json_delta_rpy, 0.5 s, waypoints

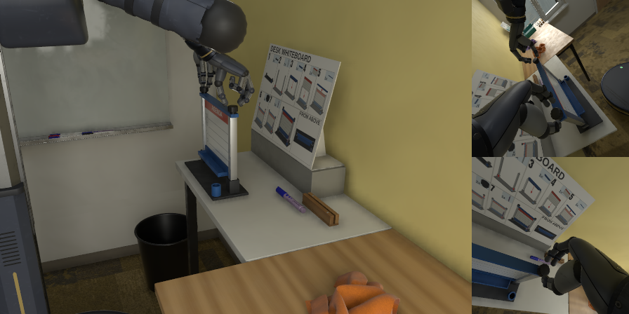R 478 -94 279, 0 0 -100, 97 -25 0, 25, tips 13 27 124, 24 67 124, 5 67 124, -10 43 56, -22 42 51. L 488 164 281, 0 0 -100, 7 100 0, 36, tips 15 -21 125, 24 -72 125, 6 -72 126, -10 -40 65, -21 -39 58. Camera 19 -1165 571, 37 85 -36, 92 -40 0

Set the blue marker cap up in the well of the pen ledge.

{"right": {"position": {"x": 33.2, "y": -85.5, "z": 8.5}, "rotation": {"roll": -0.4, "pitch": -0.4, "yaw": 2.5}, "grip": 0.31, "thumb": {"thumb_x": 0.5, "thumb_y": -2.0, "thumb_z": 0.0}, "index": {"index_x": 0.0, "index_y": 1.5, "index_z": 0.5}, "middle": {"middle_x": 0.5, "middle_y": 1.5, "middle_z": 0.5}, "ring": {"ring_x": 0.1, "ring_y": -2.0, "ring_z": 8.0}, "little": {"little_x": 0.9, "little_y": -2.3, "little_z": 5.2}}, "left": {"position": {"x": -48.0, "y": -50.0, "z": -0.5}, "rotation": {"roll": -7.9, "pitch": -1.9, "yaw": 15.0}, "thumb": {"thumb_x": 0.1, "thumb_y": 0.0, "thumb_z": 0.0}, "index": {"index_x": 0.0, "index_y": -0.1, "index_z": 0.0}, "middle": {"middle_x": 0.0, "middle_y": 0.1, "middle_z": 0.0}, "ring": {"ring_x": 0.0, "ring_y": 0.0, "ring_z": 0.7}, "little": {"little_x": -0.2, "little_y": -0.1, "little_z": 1.5}}}
